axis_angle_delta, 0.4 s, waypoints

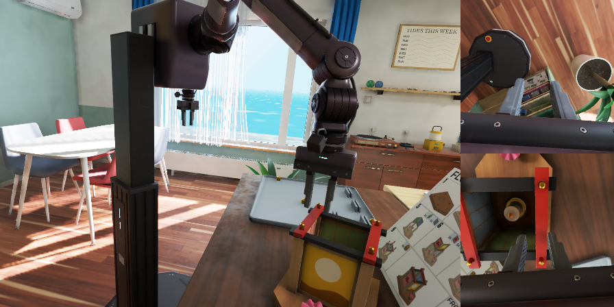R -24 -668 194, 1 0 -100, -28 96 0, 29. L 297 235 218, 1 0 -100, 100 1 1, 36. Base. Camera -528 -886 422, 70 67 -25, 70 -71 7

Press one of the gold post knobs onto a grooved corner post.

right position: 8.9 -2.3 0.7; rotation: 0.00 0.00 1.00 31.0
left position: 0.2 0.0 0.0; rotation: -0.51 0.85 0.15 0.1
base: 0.0 0.0 0.0
